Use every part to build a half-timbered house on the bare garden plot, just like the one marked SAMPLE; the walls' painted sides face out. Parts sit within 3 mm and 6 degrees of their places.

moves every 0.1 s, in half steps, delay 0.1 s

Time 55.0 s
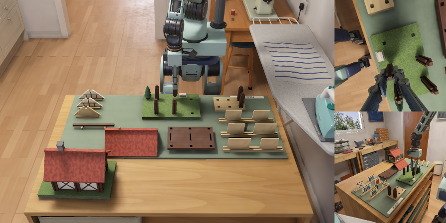C541 R508738570502600498498498400017e523599623

hold
R500500500
hold
hold
R500504500500498498500
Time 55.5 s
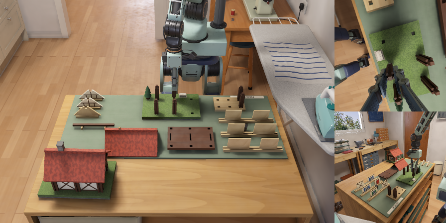C541 R508738570501600498498498400017e523599622

R500510500
R500512500
R500514500
R502516500
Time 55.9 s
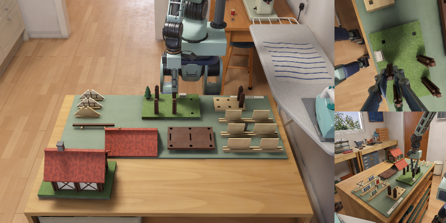C541 R508740570502600498499498400017e521600620

R502516500498500502500
R500510500
hold
hold
